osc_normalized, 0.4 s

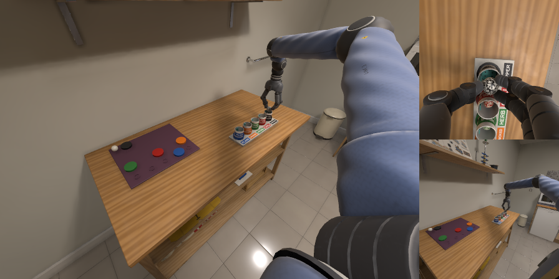R 837 -785 110, -3 -1 -100, -95 -30 3, 18, tips 0 -21 177, 15 19 178, -15 19 178. Base. Head -24 40. Camera 134 -44 626, 70 -31 -65, -41 -91 0

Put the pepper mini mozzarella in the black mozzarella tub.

[0.000, 0.000, -0.047, 0.000, 0.000, 0.000, 0.95, 0.000, 0.000, 0.000, 0.000, 0.000, 0.000, 0.000, 0.000, 0.000, 0.000, 0.000, 0.000, 0.000, 0.000]
